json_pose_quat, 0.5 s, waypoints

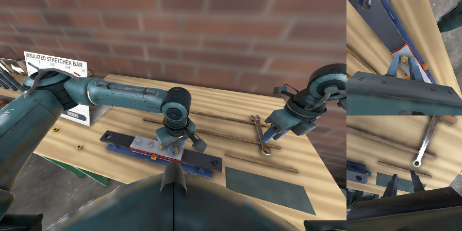R 330 -330 127, 0 0 -100, 26 -97 0, 34. L 313 -8 80, 0 0 -100, -47 88 0, 28. Base. Head 0 46. Camera 110 0 460, 70 0 -72, 0 -100 0
{"right": {"position": [0.330, -0.330, 0.127], "rotation": [0.000, -0.992, -0.130, -0.001], "gripper": 0.034}, "left": {"position": [0.313, -0.008, 0.080], "rotation": [0.001, -0.244, 0.970, 0.000], "gripper": 0.028}, "base": [0.000, 0.000, 0.000], "head": [0.002, 0.801]}

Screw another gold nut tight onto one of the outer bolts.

{"right": {"position": [0.331, -0.329, 0.127]}, "left": {"rotation": [0.001, -0.706, 0.708, 0.000]}}
